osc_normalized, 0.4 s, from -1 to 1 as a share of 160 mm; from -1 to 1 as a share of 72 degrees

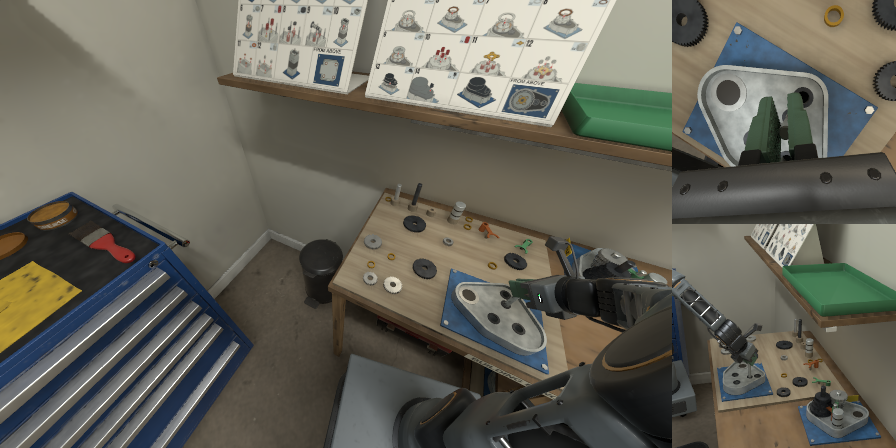R 390 -163 917, 51 28 -81, 48 -88 0, 11. Base. Camera 17 189 1408, 67 19 -72, 28 -96 0

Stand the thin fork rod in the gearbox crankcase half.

[0.000, 0.000, -0.066, 0.000, 0.000, 0.000, 0.99, 0.000, 0.000, 0.000]
